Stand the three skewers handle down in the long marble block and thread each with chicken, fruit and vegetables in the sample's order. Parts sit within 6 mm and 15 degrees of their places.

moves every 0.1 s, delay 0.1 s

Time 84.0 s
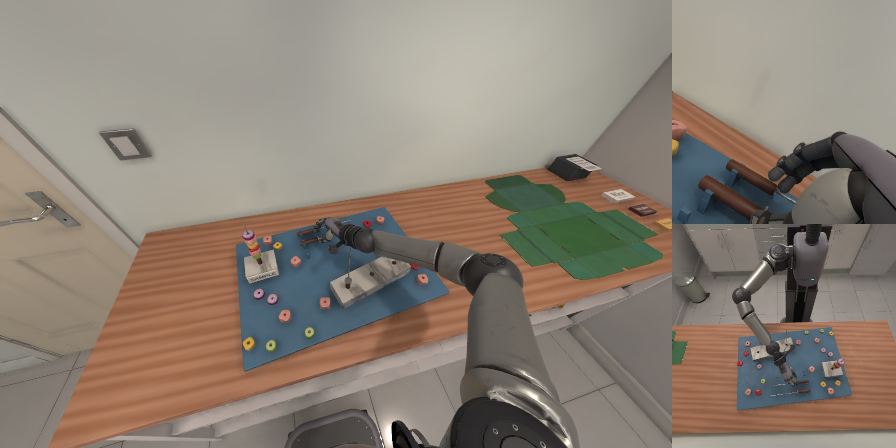C546 R485644376441579516469460586026t513520605i520559606m505559605r492534555e569593302

hold
hold
hold
R494504500
R490509501
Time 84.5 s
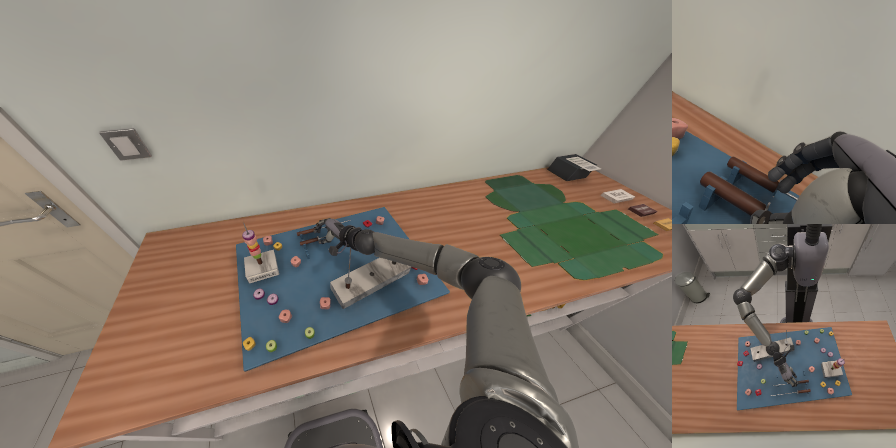C546 R484645376441579516470460586026t513520605i520559606m505559605r492534555e569593302

R487514502
R488514503t500504500i500494500m500496500
R490512502501499499500t500505500i500493500m500495500
R493508501t500505500i500493500m500495500
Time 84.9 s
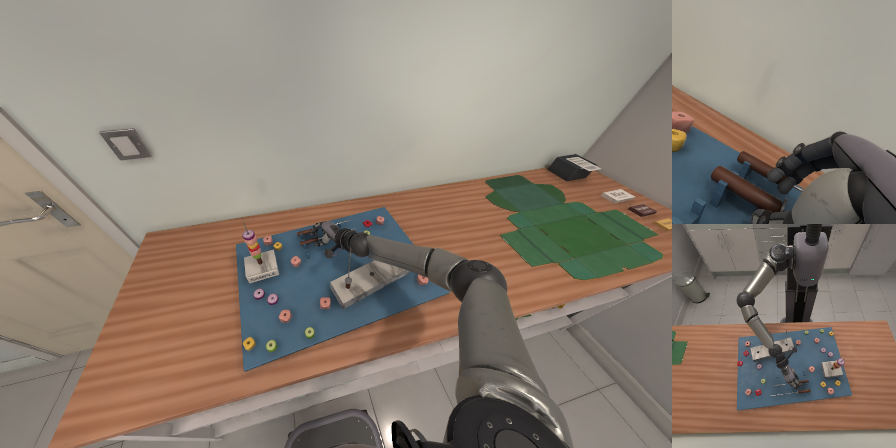C546 R480650377441579516469460586018t513524605i520553606m505555605r492534555e565597303

R496504500t500505500i500493500m500495500
R497501499t500505500i500493500m500495500
Rt500505500m500495500
R498500499t500500499i499498499m500495500
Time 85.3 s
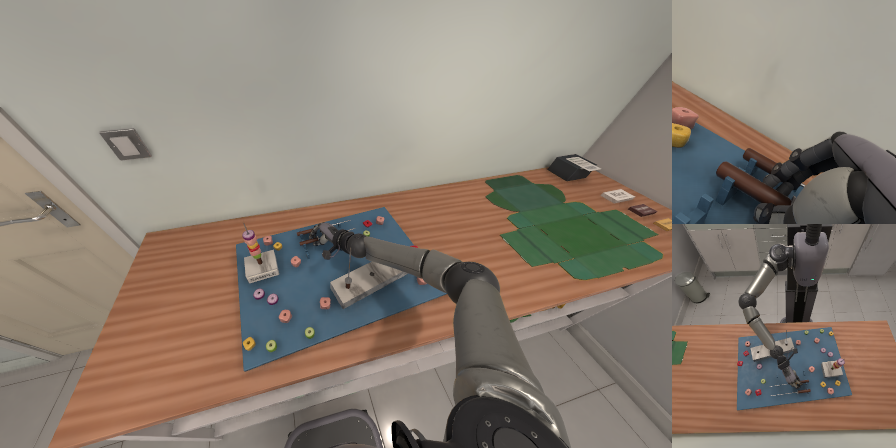C546 R480651377441579516468459586011t513526605i521550607m505550605r492534555e563598303

Rm500495500
Rt500506498i499493498m500499499
R500500499t501512497i499492498m500498498r500500499
R501497499t501516496i499490497m500497497r500500497
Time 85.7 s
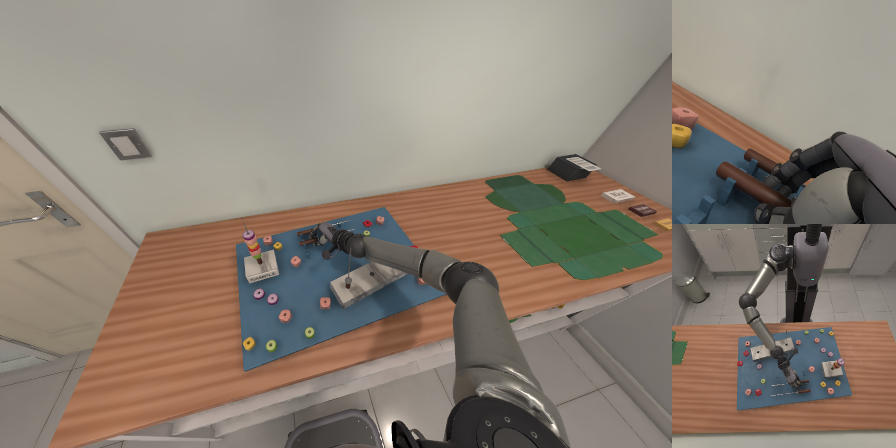C546 R479651377441579516468459586009t513527604i521549606m505548605r492534555e563599303

R503488499i498490497m500496498
R506478499501500499500m499495498
R512472499505497495500t501513496r500500498
R518471498509494491500t502512497m499496498r500500498
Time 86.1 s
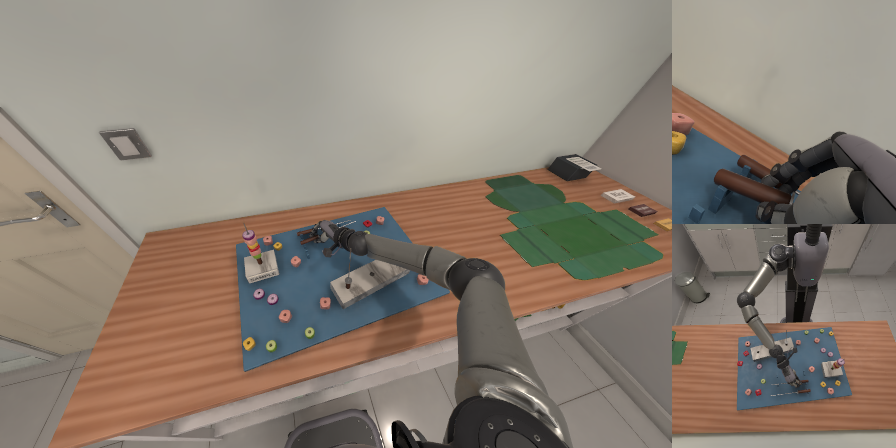C546 R482644377443580517466458584008t511528604i521548607m505548605r492534551e566593303

R524474498513491487500t503509497i498492497m500496498r500500498
R528478498514490485500r500500498
R531482498515489484500t504510497r500501498
R533485498515489484500m500497499
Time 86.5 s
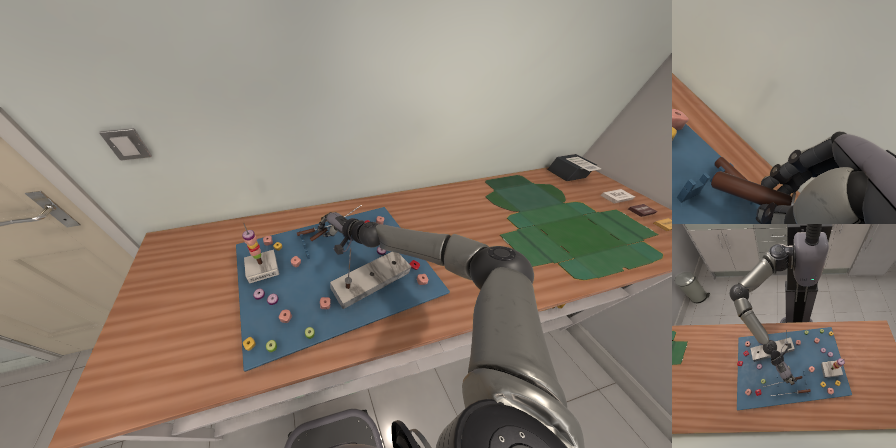C546 R491638377454585524451453573008t511527604i521547606m505548605r492534549e572584302

R533488498515489484500
R534490497515490485500i498493498r500501499
R534491496515490485500
R534491493515490484500
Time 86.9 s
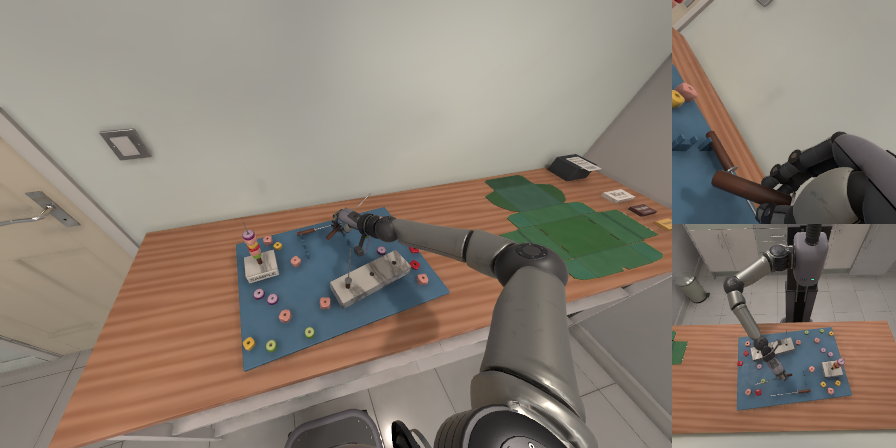C546 R505634377467587536433451556008t512527605i521548607m505548605r492535548e579579298

R533491491515489484500
R533491489515489484500
R532491486515489484500
R532491484515490484500
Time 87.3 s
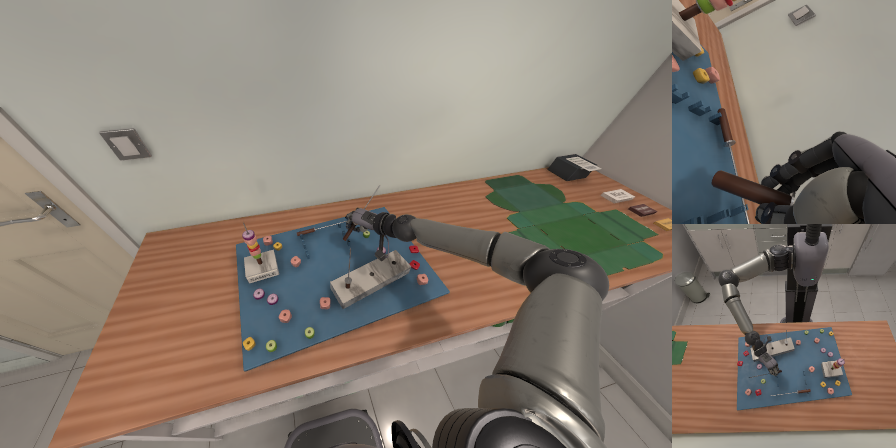C546 R515632374477585547419456540008t512527605i521548607m505548605r492536548e586575291

R530491481515490484500
R529492479515490485500
R527492476515489485500
R527492475515489484500t504511497
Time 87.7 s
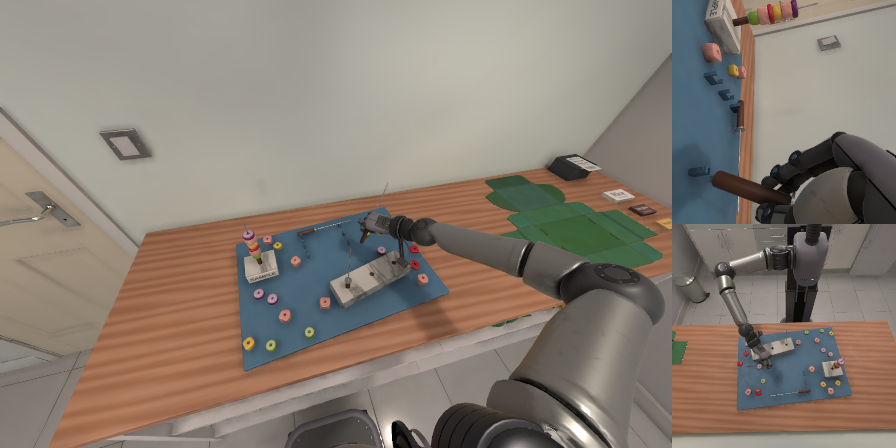C546 R526629368486579559409466523008t512527605i521548607m505548605r492536548e593573282

R526493473515489484500e519497466
R525494472515490484500
R524495471515490485500
R522498472515490485500e516534454
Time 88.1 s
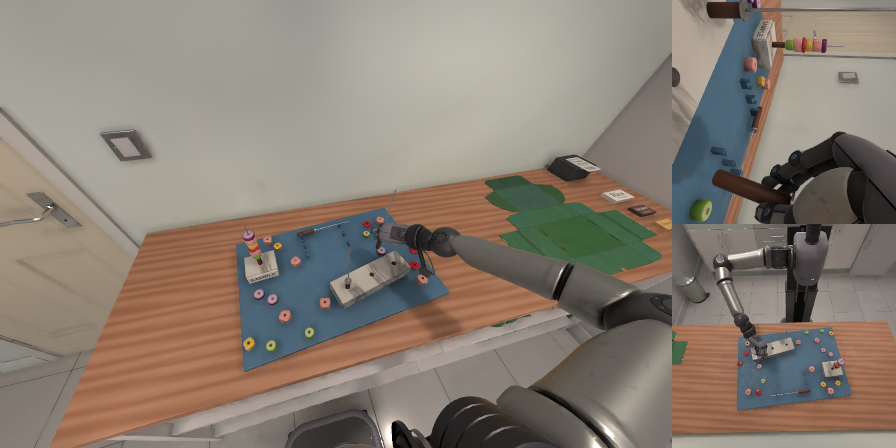C546 R535627359492569572402482506008t512527605i521548607m505548605r492536548e600574270

R521502473514490485500e513546453
R520506476513491486500
R516511482509493489500t504512497i498491497m500496498r500501499
R511515488506496494500
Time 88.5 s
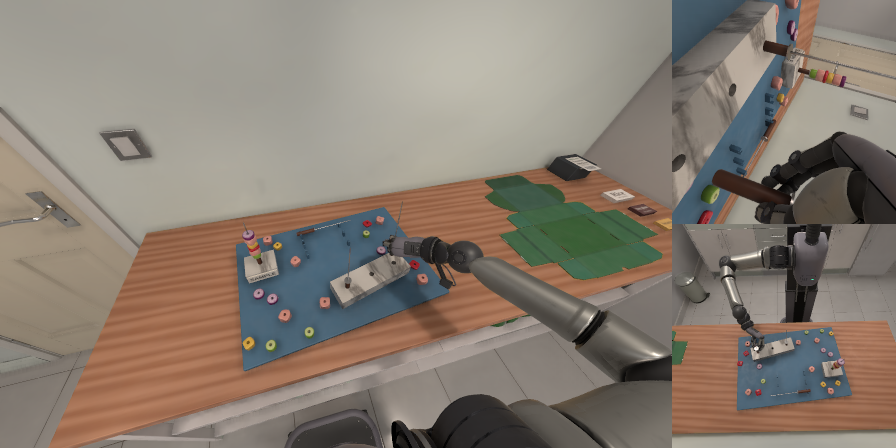C546 R543628351493558581400499493008t512527605i521548607m506548605r492536547e603588256

R505512493
R502507497501500499500
Rm499496498
hold
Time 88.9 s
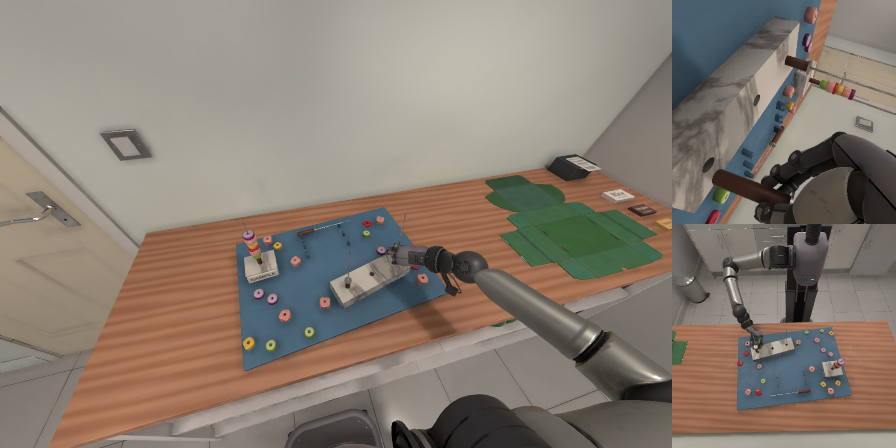C546 R544631349494557582400500492008t513527605i521548607m505548605r492536547e603591253

hold
R499499500498500500500
R498499502491500500500
R497498504485500500500
R497499504487500500500t504513496i497490496
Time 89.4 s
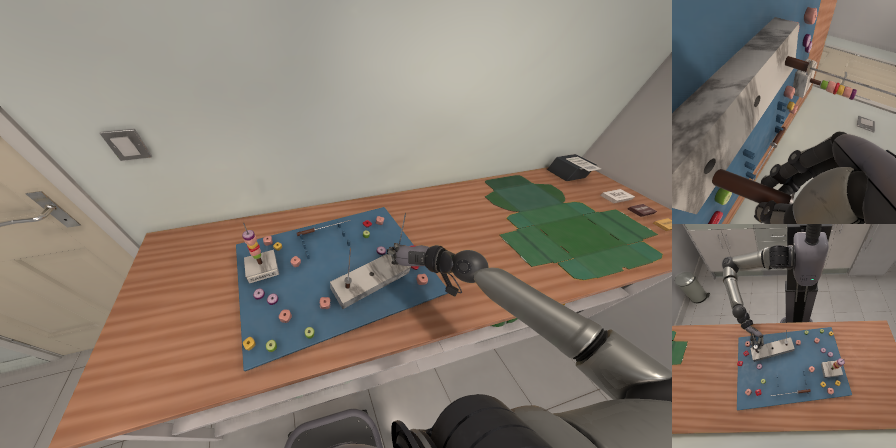C546 R543631350494563577400499492008t513527605i521548607m505548605r492536547e603588256

R498502502492500500500
R499505500
R499506499
R499505499t504514496
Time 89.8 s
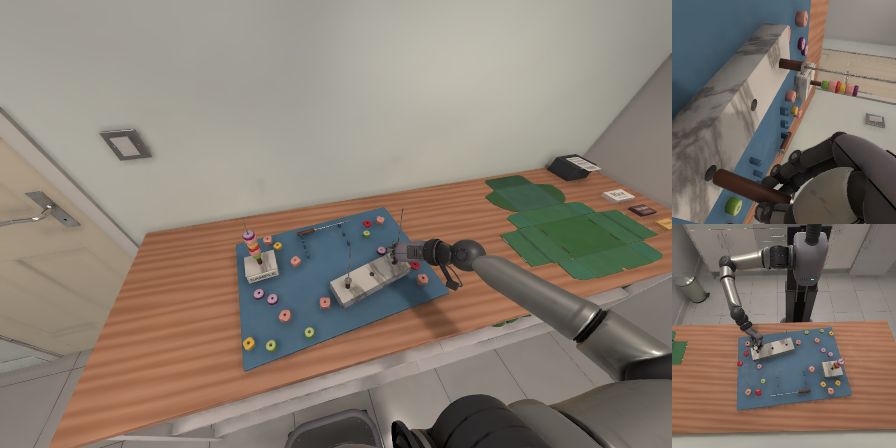C546 R543633350493569572400498492008t513527605i521548606m505548605r492536547e603584259

R499505500
R499505500
R499506500
R499506499
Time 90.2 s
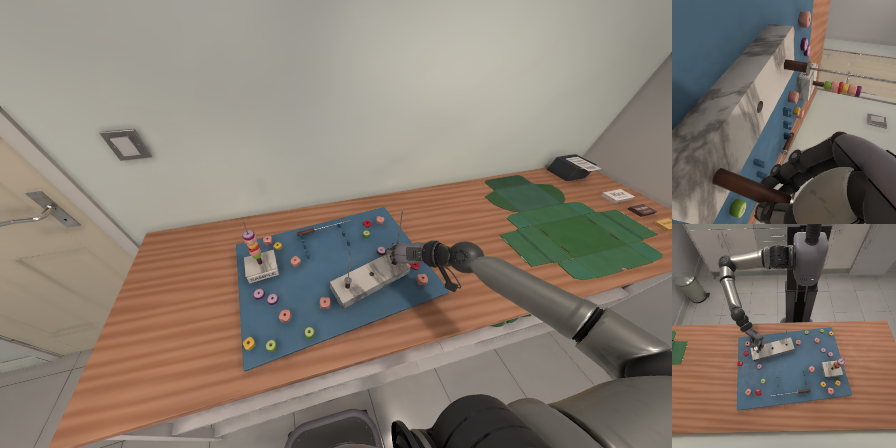C546 R543634350493569572400499492008t513528605i521548606m505548605r492536547e603584260

R499508499
R499499499
R500498500
Rt507514496
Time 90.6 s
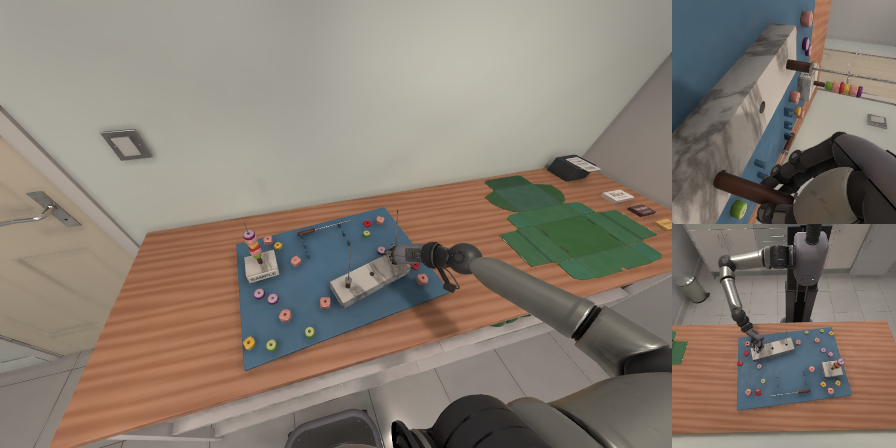C546 R543635351493568573400499492008t511528605i521548606m505548605r492536547e604584260

hold
hold
hold
R499494498
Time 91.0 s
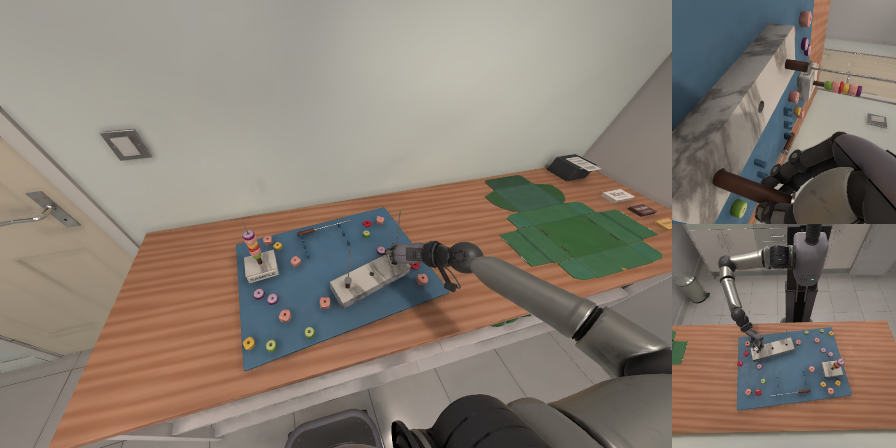C546 R543634350493569572400499492008t512528605i521548606m505548605r492536547e603584260

R499490497
R499489497
hold
hold
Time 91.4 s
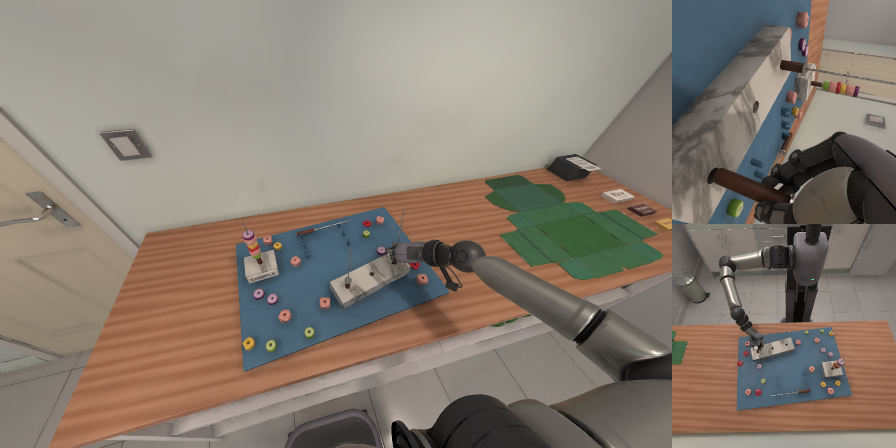C546 R543632350493569572400499492008t513528605i521548606m505548605r492536547e603585258

hold
hold
R498500501501499500500
R498500503503499500500
R498501503504500499500
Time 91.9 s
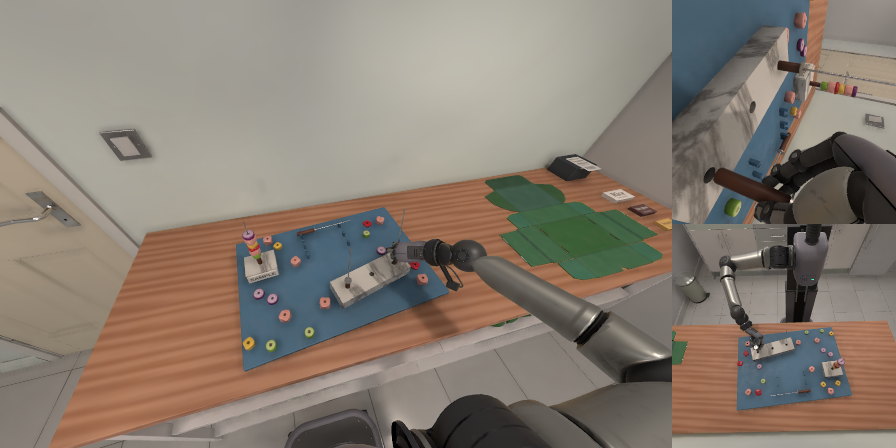C546 R543632350493568573400499492008t513528605i521548606m505548605r492536547e603585258

R499502502
R499504500
R499505500
R499505500t503514496i497489496
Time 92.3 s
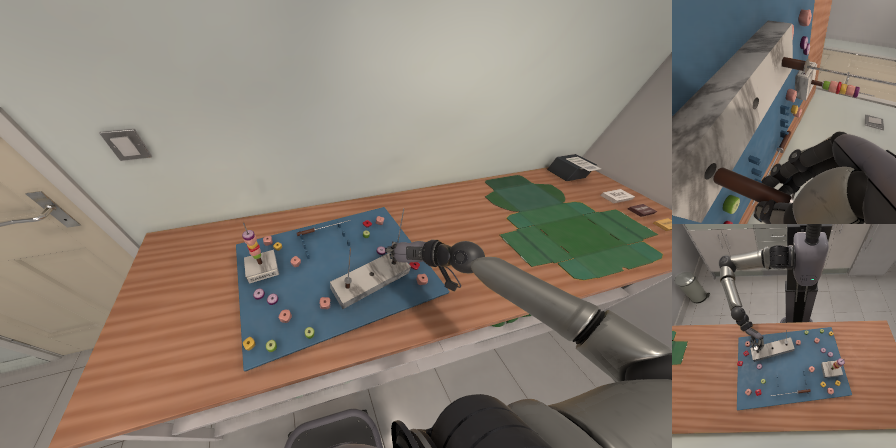C546 R543633351494566575400500492008t513528605i521548606m505548605r492536547e603585259

R499505500
R499505500
R499505499
R499506499
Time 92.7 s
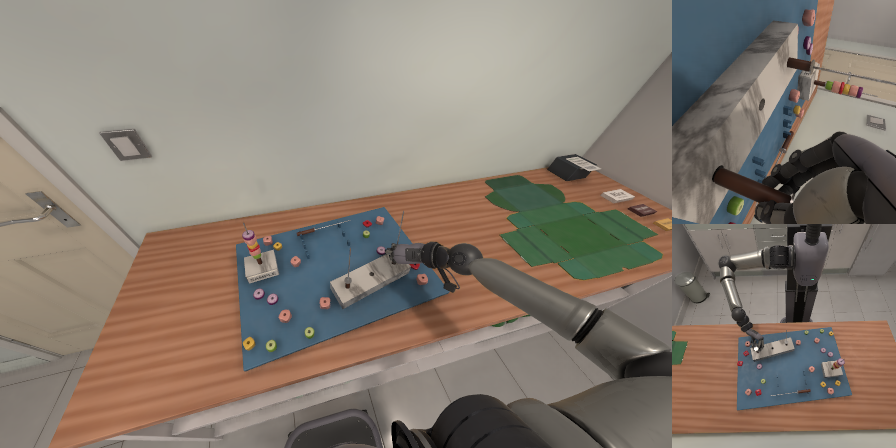C546 R543635351494566575400500492008t513528605i520548606m505548605r492536547e603584260

R499506499
R499507500
R499507500
R499507500
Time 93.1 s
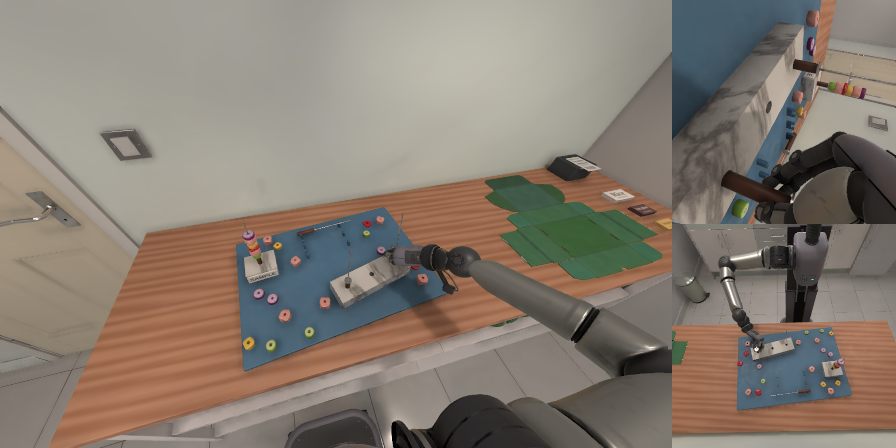C546 R543637351494566575400500492008t513528605i520548606m505548605r492536547e603583260

R499506500
R499507500
R499498500t503512496i498490496m500498499
hold
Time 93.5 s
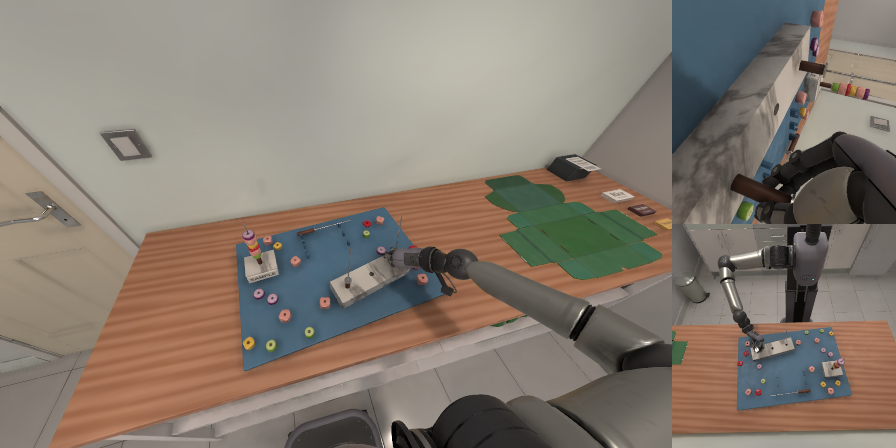C546 R543639351494566575400500492008t513528605i520548606m505547605r492536547e603583262

hold
hold
hold
hold
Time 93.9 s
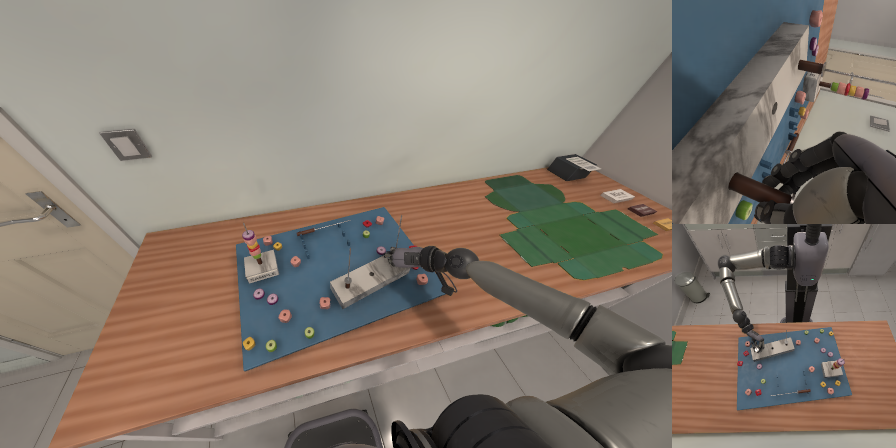C546 R543638351494566575400500492008t513528605i520548606m505548605r492536547e603583261

R499500499t503510497i498491497m500499500
R499502499
R499505499500500501500
R499506499m500498499
R499507499
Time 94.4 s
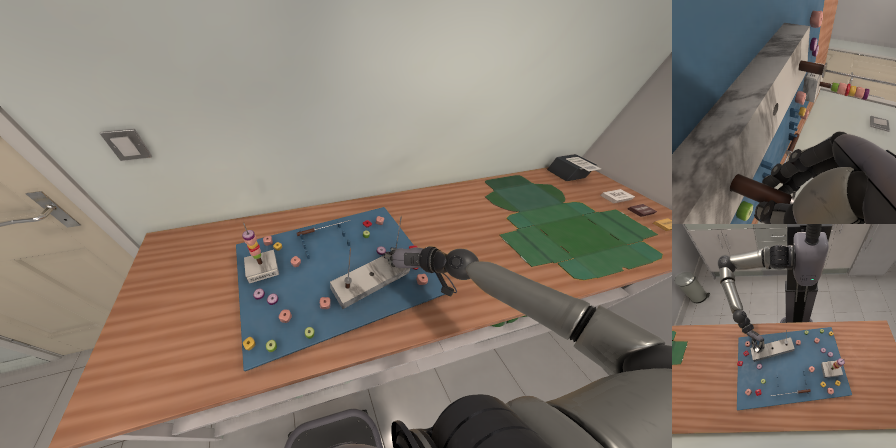C546 R543639351493566575400499492008t513527605i520548606m505548605r492536547e603583261

R498507499
R498506499
hold
Rt502513496
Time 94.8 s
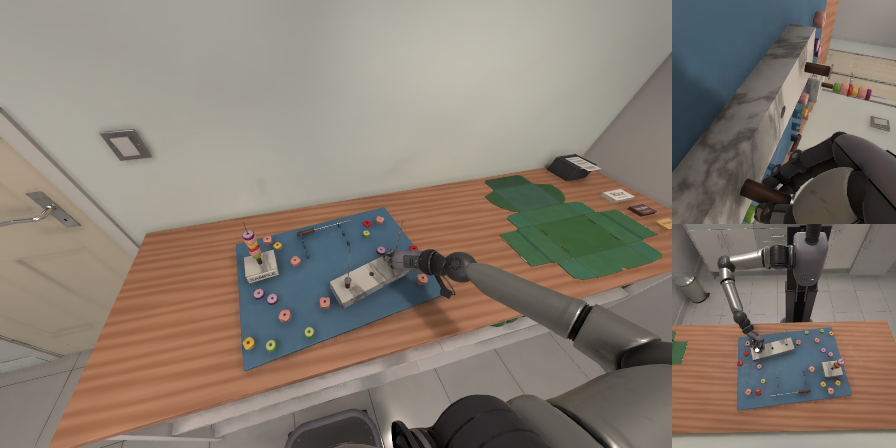C546 R543641350493566575400499492008t513527605i520548606m505547605r492536547e603582262

Rt502514496i498491497
Rt503515495m500498499
Ri498490496
Rt502511497i499492497
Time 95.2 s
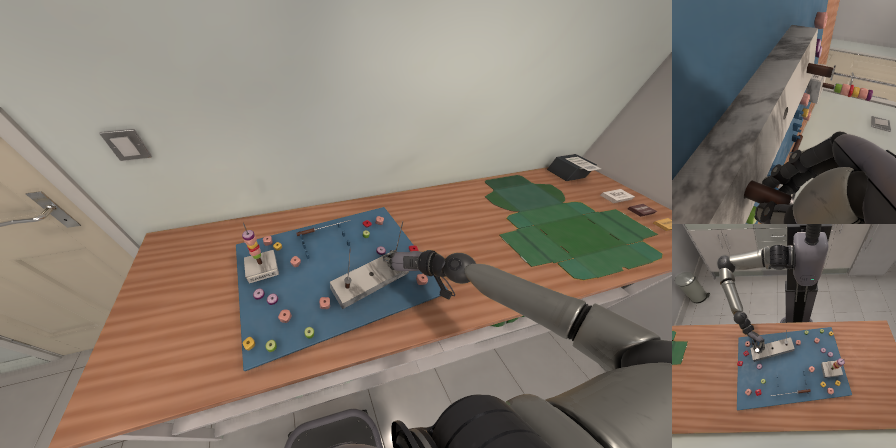C546 R543642350493566575400499492008t512527605i520548606m505547604r492536547e603582262

Rt501503499i500497499m500499500
R499499499t500499500i500501500m500501500
R499499498t500498500i500502500m500503500
R498498497t500497500i500504500m500504500
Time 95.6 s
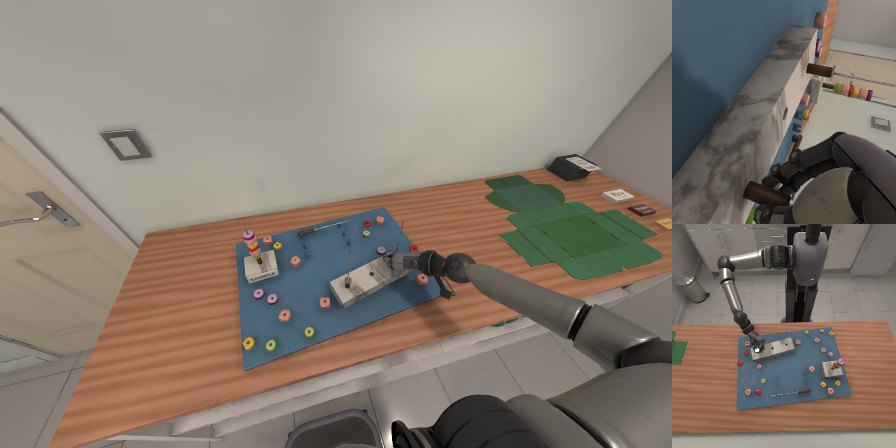C546 R543642350493566575400499492011t512525605i521549606m505548604r492536547e603583262

R497490492t500496500i499505500m500505500
R497480488499500501500t500490499i499512499m500511500r500499504
R495469487495504503500i499510499r500498505
R490462490491508505500t501495500m500507501r500498506
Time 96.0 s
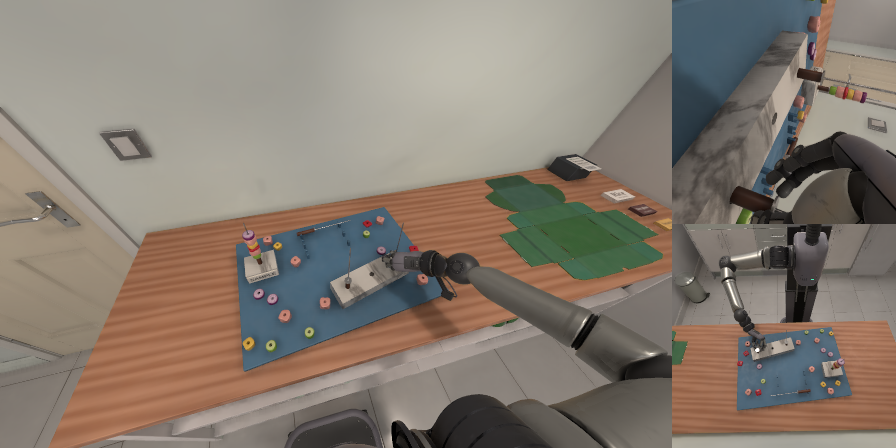C546 R542636347493567574400497493029t512517604i520559605m505558604r492535550e604586256

R482461498487512507500t500501500i500502500r500499504
R475463506485514509500t500503500r500499504
R470469515484514510500t500508499i500498499m500498499r500500502
R468474520484514511500t500503500i500497500m500498500
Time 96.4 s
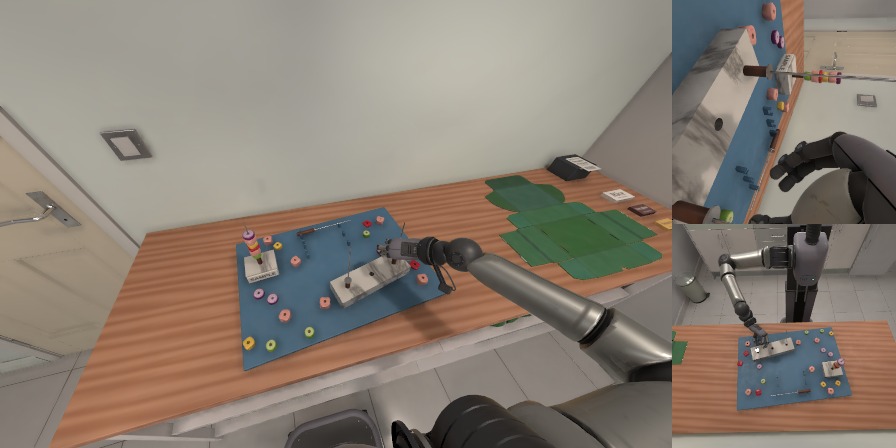C546 R534623348496579561401487511027t512520604i520560605m505559605r492534555e603581261

R467478524484515511500t500503500i500499500m500498500
R466482526483515511500t501506499i500497500m500497499r500500498
R465485528483515511500t500499500i500499500m501500500r500500501
R465488529483515511500m500501500r500500501
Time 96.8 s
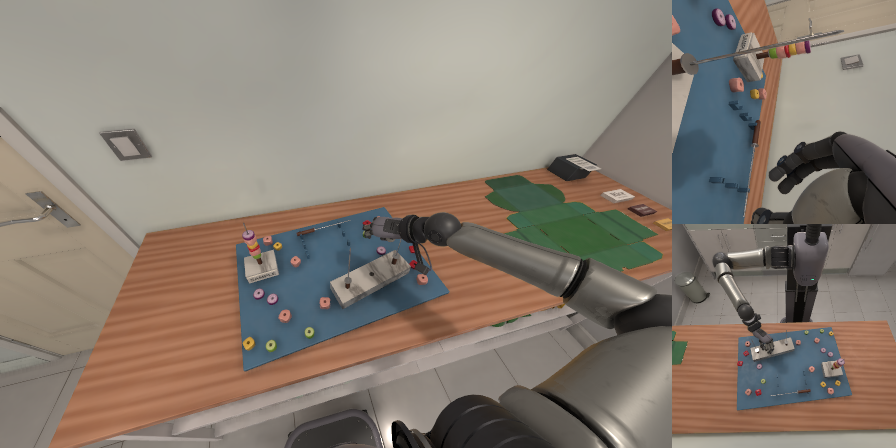C546 R524618356495588547406480528022t513523604i520558605m505557605r492534554e597568276

R466491529484515511500t500497501
R466493529484515510500
R466495529484514510500
R465497529484514511500
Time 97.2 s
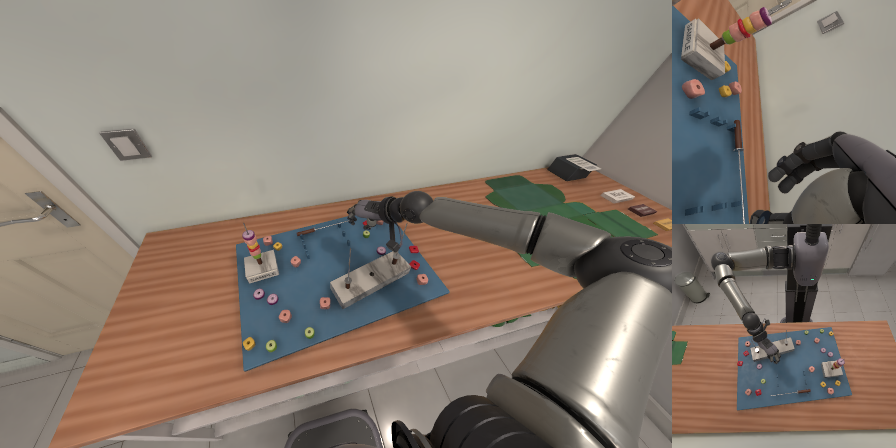C546 R512616367490595528417476550026t513520605i520558605m505559605r492534556e585559289

R466501529484514511500
R466504529485515511500
R466506528485515510500
R466509528485515510500
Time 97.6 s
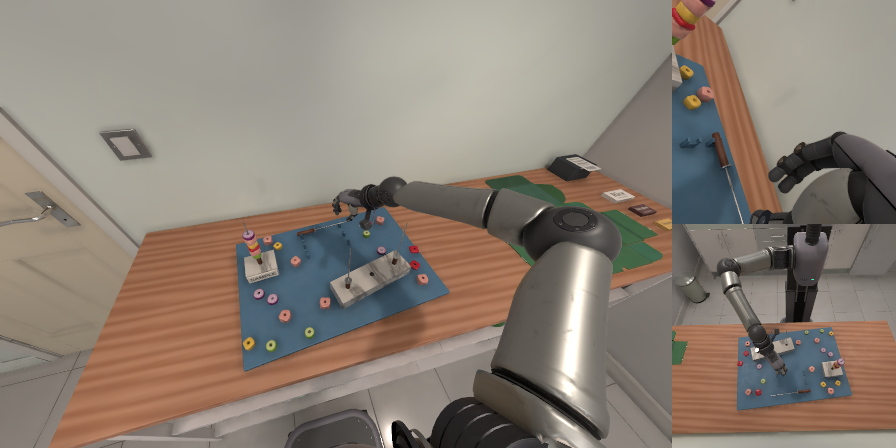C546 R500618376481597513430478568026t513520605i520558605m505559605r492534556e572558300

R467512527484514510500
R468516526484514511500
R470520524484514511500
R472525521485515511500
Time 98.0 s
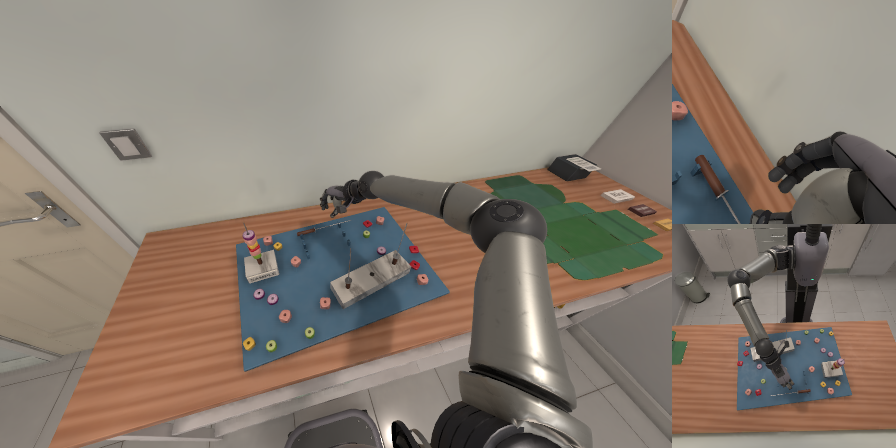C546 R491622384471596499443484581026t513520605i520558605m505559605r492534556e559564308

R475530518485515510500
R478533514485515510500
R482535510485514510500
R486535506486512509500
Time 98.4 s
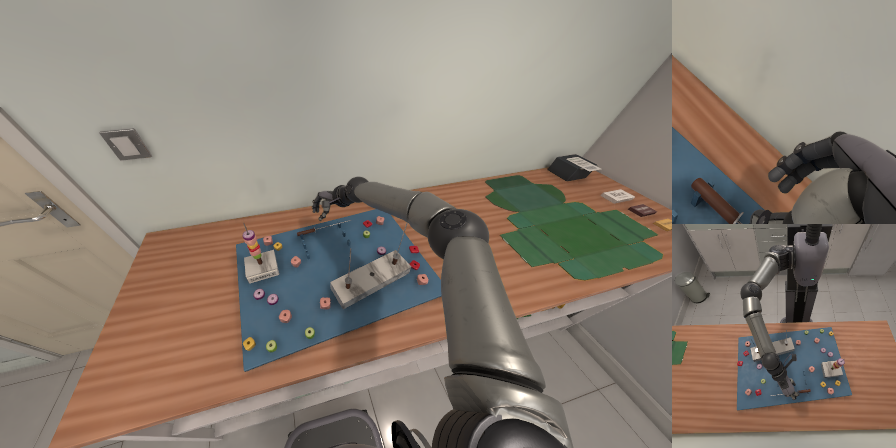C546 R482635389457590487461495592026t513520605i520558605m505559605r492534556e547574312

R490533503491509506500
R493528500495505503500
R495518499
hold
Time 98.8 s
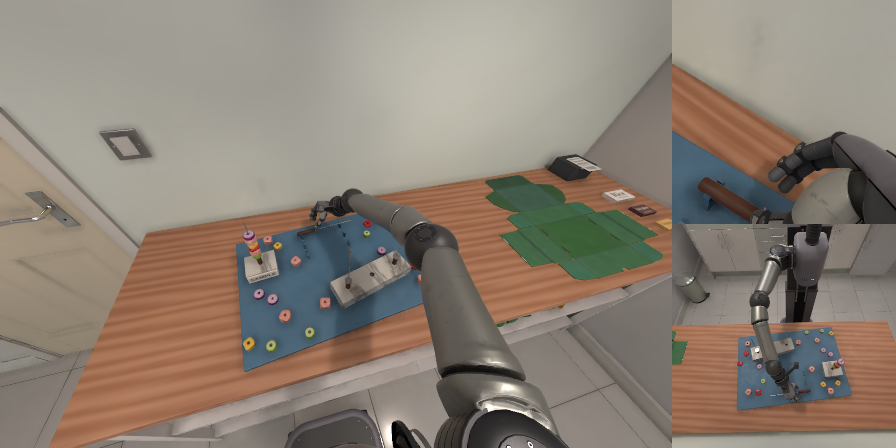C546 R480644390453587483467500594026t513520605i520558605m505559605r492534556e541582312

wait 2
R500499499
hold
R498501498
R496506496500498500500
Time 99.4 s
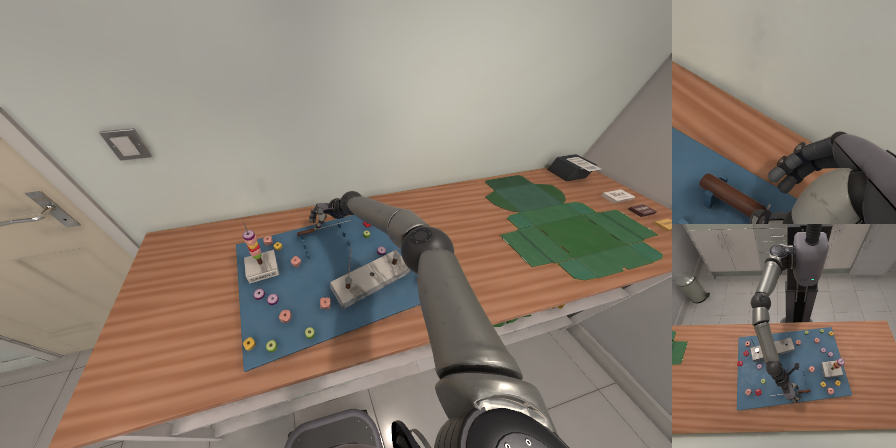C546 R479644390453587484467500594026t513520605i520558605m505559605r492534556e540583312

R493512495
R491515495
R491514496t500506500i500496500m500496500
R494511497
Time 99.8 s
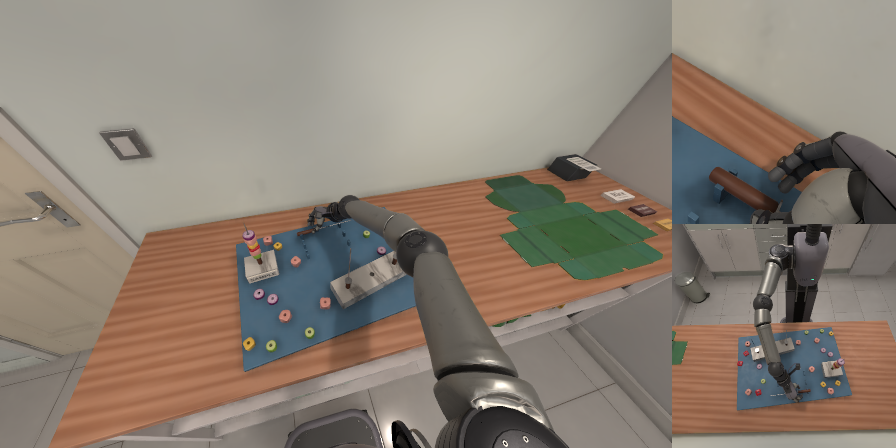C546 R477649389453587482465500594021t513523605i520556605m505557605r492534556e538587312

R495506497t500506500i500496500m500496500
Rt500505500i500496500m500496500
R498501498t500505500i500496500m500496500
Rt500505500i500495500m500496500
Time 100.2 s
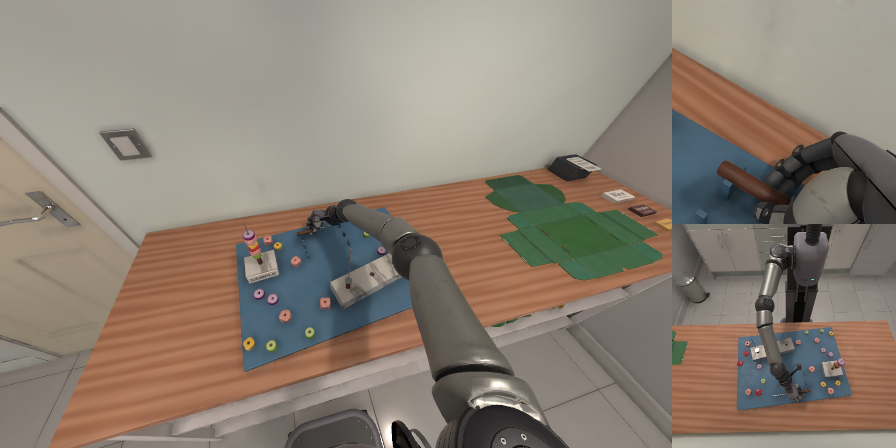C546 R476651388453587483466500594011t513528605i520552605m505552605r492534556e537588312

Rt500500499i500501500m500495500
Rt500502499i500499500m500499500
Rt500507498i499497499m500499499r500500499
R500499499t500512497i499494498m500498498r500500497
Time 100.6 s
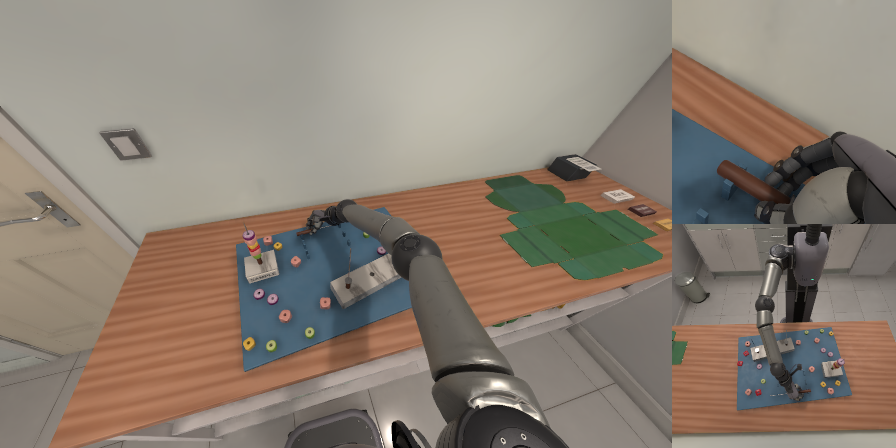C546 R476651388453587483466500594011t513528605i520552606m505551605r492534555e537588312

R501494499t501514496i499493498m500496498
R501485499m500495498
R501471500t501512496r500500498
R500457499r500500498e515473502
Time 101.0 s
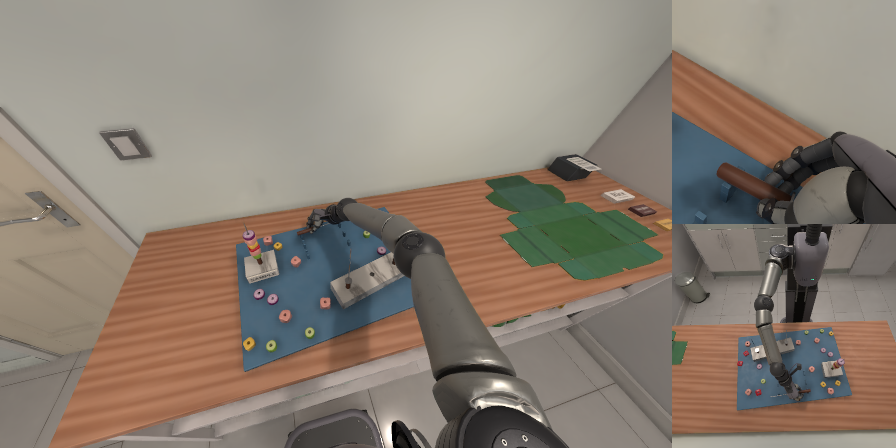C546 R476647388453587483466500594009t513530605i520552606m505551605r492534552e538585312

R500446499r500500498
R500440499
R501437499r500500498
R500437499
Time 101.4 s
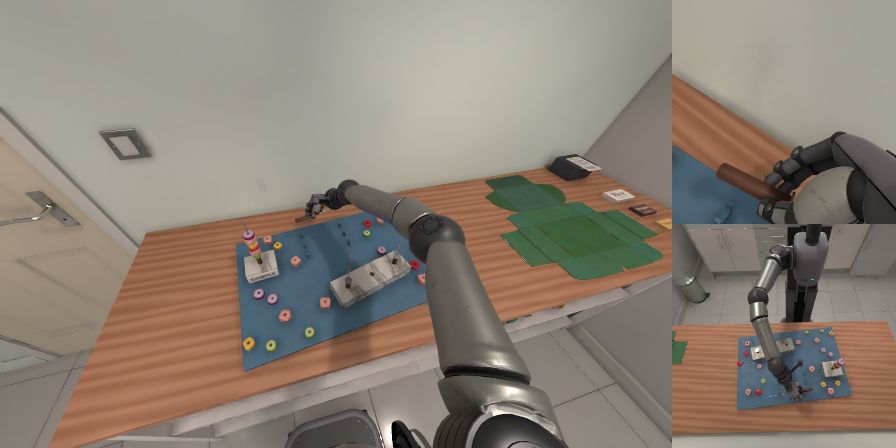C546 R477628388453587483466500594009t513530605i520552606m505551605r492534550e543573312

R500437499
R500436499r500501498
R500438498
R500443498
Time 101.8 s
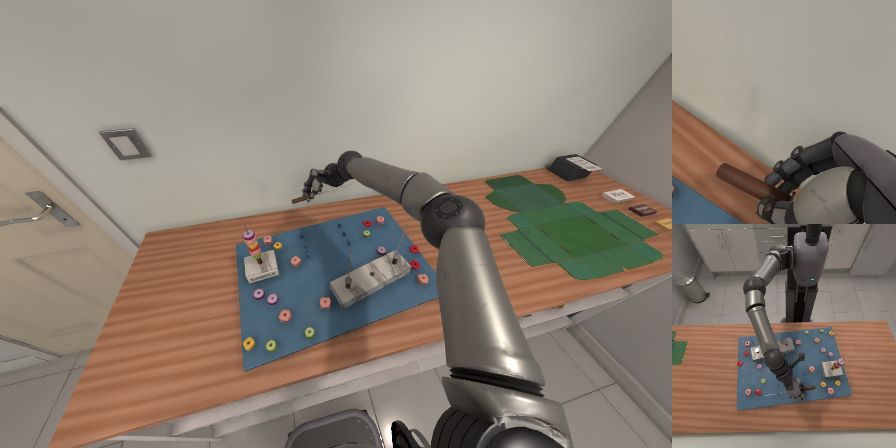C546 R477607389453587483466500594009t513530605i520552606m505551605r492535548e544561311

R500451499
R500462499t502511496r500501499
R500474499
hold
